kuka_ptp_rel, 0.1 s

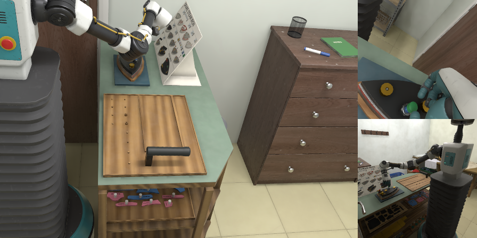R joints 25 48 72 82 -102 -87, 419 -466 97, 0 1 -100, 15 99 1, 13, tips 17 27 107, 17 67 108, 6 44 74, -10 40 66, -22 40 59. Torso joints 405. Base. Camera -1185 -353 979, 77 -18 -61, -13 -98 13

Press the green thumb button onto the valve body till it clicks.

GRIP(13.6)
